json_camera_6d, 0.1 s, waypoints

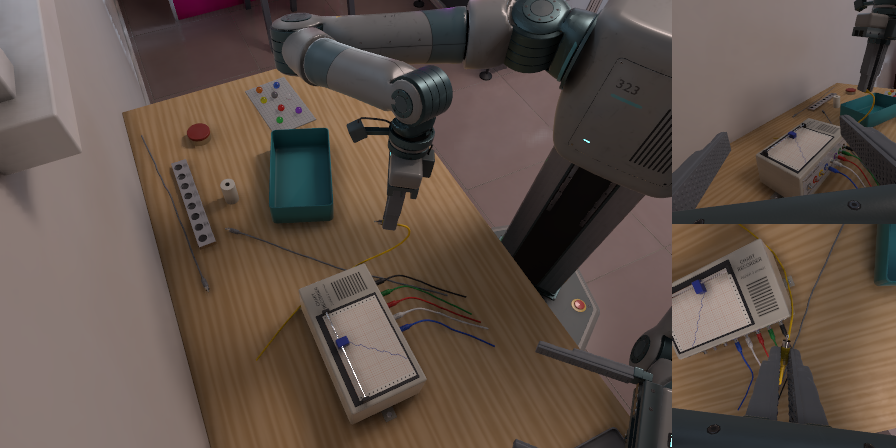R 99 -8 849, -8 67 74, 11 -73 67, 10. L 271 234 634, -89 -26 37, 41 -79 45, 128. Base. Camera 948, -1 -55 -84
{"right": {"position": [0.099, -0.008, 0.849], "rotation": [-0.991, -0.136, 0.020, 0.114, -0.730, 0.674], "gripper": 0.010}, "left": {"position": [0.271, 0.234, 0.634], "rotation": [-0.180, -0.550, -0.816, 0.412, -0.795, 0.445], "gripper": 0.128}, "base": [0.000, 0.000, 0.000]}

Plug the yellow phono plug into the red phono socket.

{"right": {"position": [0.148, 0.034, 0.843], "rotation": [-0.998, -0.015, -0.066, -0.033, -0.738, 0.674], "gripper": 0.001}, "left": {"position": [0.272, 0.235, 0.634], "rotation": [-0.178, -0.550, -0.816, 0.412, -0.794, 0.446], "gripper": 0.128}, "base": [0.000, 0.000, 0.000]}
